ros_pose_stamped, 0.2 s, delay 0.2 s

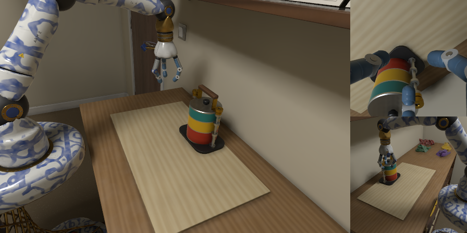R 587 105 248, 6 -1 -100, 96 28 6, 51, tips 0 -34 147, 29 17 146, -29 17 147. Base. Camera 242 -639 589, 39 74 -54, 90 -44 5
pose: {position: {x: 0.5871, y: 0.1050, z: 0.2485}, orientation: {x: 0.599, y: 0.800, z: 0.017, w: 0.027}}
gripper: {position: 0.0511}
thumb: {thumb_x: 0.0000, thumb_y: -0.0335, thumb_z: 0.1469}
index: {index_x: 0.0291, index_y: 0.0167, index_z: 0.1463}
middle: {middle_x: -0.0290, middle_y: 0.0170, middle_z: 0.1467}
base: {forward: 0.0000, left: 0.0000, turn_left: 0.000}

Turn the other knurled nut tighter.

pose: {position: {x: 0.5783, y: 0.1074, z: 0.2512}, orientation: {x: 0.599, y: 0.800, z: 0.013, w: 0.024}}
gripper: {position: 0.0516}
index: {index_x: 0.0289, index_y: 0.0163, index_z: 0.1461}
middle: {middle_x: -0.0290, middle_y: 0.0169, middle_z: 0.1468}
